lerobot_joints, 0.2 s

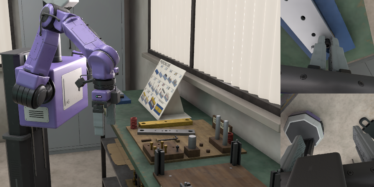R joints 165 -14 -33 111 44 -78 -18, 417 -384 1022, 0 0 -100, 0 -100 0, 94. L joints 85 123 87 51 65 103 158, 12 834 853, 0 0 -100, -99 13 0, 12. Torso joints 657. Base. Camera 794 -1401 1404, -24 94 -25, 97 25 0
{"right_j1.pos": 165.5, "right_j2.pos": -14.2, "right_j3.pos": -33.0, "right_j4.pos": 110.8, "right_j5.pos": 43.6, "right_j6.pos": -77.8, "right_j7.pos": -17.6, "right_grip.pos": 100, "left_j1.pos": 84.9, "left_j2.pos": 122.9, "left_j3.pos": 86.6, "left_j4.pos": 51.0, "left_j5.pos": 64.5, "left_j6.pos": 103.3, "left_j7.pos": 157.8, "left_grip.pos": 13, "t1.pos": 657.2, "forward.pos": 0.0, "left.pos": 0.0, "turn_left.pos": 0.0}

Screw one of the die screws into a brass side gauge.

{"right_j1.pos": 165.5, "right_j2.pos": -14.3, "right_j3.pos": -32.9, "right_j4.pos": 110.8, "right_j5.pos": 43.6, "right_j6.pos": -77.8, "right_j7.pos": -17.4, "right_grip.pos": 100, "left_j1.pos": 86.2, "left_j2.pos": 122.4, "left_j3.pos": 85.2, "left_j4.pos": 50.4, "left_j5.pos": 64.7, "left_j6.pos": 102.4, "left_j7.pos": 158.0, "left_grip.pos": 0, "t1.pos": 657.1, "forward.pos": 0.0, "left.pos": 0.0, "turn_left.pos": 0.0}
